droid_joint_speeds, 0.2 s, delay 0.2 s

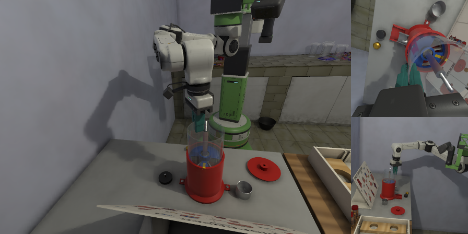R joints 33 102 -100 73 -75 84 82, 897 63 236, 0 1 -100, 69 73 1, 7. Torso joints 407. Base. Camera 1300 225 536, -73 -45 -51, -48 87 -7

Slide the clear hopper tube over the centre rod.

[0.00, 0.00, 0.00, 0.00, 0.00, 0.00, 0.00, 0.79, 0.000, 0.000, 0.000, 0.00]
